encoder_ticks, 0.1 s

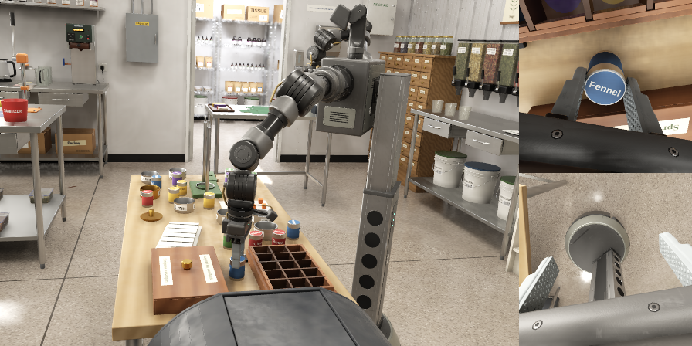R joints 163 56 -143 144 -70 30 -166, 319 -379 383, 0 0 -100, -48 -88 0, 110. L joints 54 97 -113 68 -34 23 86, 135 806 55, 0 0 -100, -24 97 0, 40. Torso joints 816. Base. Camera -357 1881 625, 37 -89 -26, -92 -40 6
3897,2687,420,3683,1246,2394,157,110,2662,3146,762,2817,1663,2309,3030,40,816,0,0,2048

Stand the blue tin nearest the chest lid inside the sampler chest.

3898,2688,419,3684,1246,2394,156,110,2664,3163,790,2829,1630,2301,3013,32,816,0,0,2048
